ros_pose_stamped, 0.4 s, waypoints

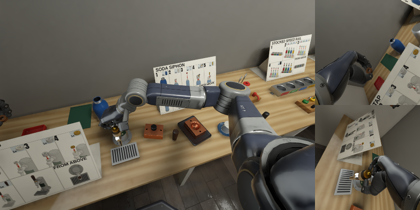R 453 52 219, 0 -2 -100, 36 93 -1, 20, tips 16 23 106, 17 71 107, 6 44 74, -10 40 66, -22 39 59. L 493 363 378, 32 12 -94, -89 39 -25, 14, tips 14 -30 125, 23 -60 125, 6 -60 125, -10 -43 56, -22 -42 51. Base. Head -17 49. Camera 108 -22 726, 63 -20 -75, -30 -95 0
right_pose: {position: {x: 0.4527, y: 0.0522, z: 0.2193}, orientation: {x: 0.183, y: 0.983, z: -0.007, w: 0.003}}
right_gripper: {position: 0.0196}
right_thumb: {thumb_x: 0.0163, thumb_y: 0.0226, thumb_z: 0.1065}
right_index: {index_x: 0.0168, index_y: 0.0710, index_z: 0.1073}
right_middle: {middle_x: 0.0060, middle_y: 0.0436, middle_z: 0.0739}
right_ring: {ring_x: -0.0099, ring_y: 0.0405, ring_z: 0.0659}
right_little: {little_x: -0.0217, little_y: 0.0394, little_z: 0.0593}
left_pose: {position: {x: 0.4926, y: 0.3634, z: 0.3776}, orientation: {x: -0.550, y: 0.817, z: -0.039, w: 0.169}}
left_gripper: {position: 0.0145}
left_thumb: {thumb_x: 0.0144, thumb_y: -0.0304, thumb_z: 0.1246}
left_index: {index_x: 0.0235, index_y: -0.0601, index_z: 0.1250}
left_middle: {middle_x: 0.0064, middle_y: -0.0597, middle_z: 0.1253}
left_ring: {ring_x: -0.0105, ring_y: -0.0430, ring_z: 0.0556}
left_little: {little_x: -0.0221, little_y: -0.0421, little_z: 0.0512}
base: {forward: 0.0000, left: 0.0000, turn_left: 0.000}
head: {pan: -0.302, tilt: 0.849}

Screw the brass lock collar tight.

right_pose: {position: {x: 0.4528, y: 0.0554, z: 0.2198}, orientation: {x: -0.178, y: 0.984, z: -0.004, w: 0.001}}
right_gripper: {position: 0.0199}
right_thumb: {thumb_x: 0.0162, thumb_y: 0.0226, thumb_z: 0.1065}
right_index: {index_x: 0.0165, index_y: 0.0711, index_z: 0.1073}
right_middle: {middle_x: 0.0060, middle_y: 0.0437, middle_z: 0.0734}
right_ring: {ring_x: -0.0099, ring_y: 0.0402, ring_z: 0.0652}
right_little: {little_x: -0.0208, little_y: 0.0395, little_z: 0.0595}
left_pose: {position: {x: 0.4927, y: 0.3633, z: 0.3776}, orientation: {x: -0.550, y: 0.817, z: -0.039, w: 0.168}}
left_gripper: {position: 0.0002}
left_thumb: {thumb_x: 0.0151, thumb_y: -0.0407, thumb_z: 0.1221}
left_index: {index_x: 0.0224, index_y: -0.0548, index_z: 0.1236}
left_middle: {middle_x: 0.0061, middle_y: -0.0554, middle_z: 0.1236}
left_ring: {ring_x: -0.0107, ring_y: -0.0433, ring_z: 0.0553}
left_little: {little_x: -0.0214, little_y: -0.0412, little_z: 0.0519}
base: {forward: 0.0002, left: 0.0000, turn_left: 0.000}
head: {pan: -0.299, tilt: 0.848}
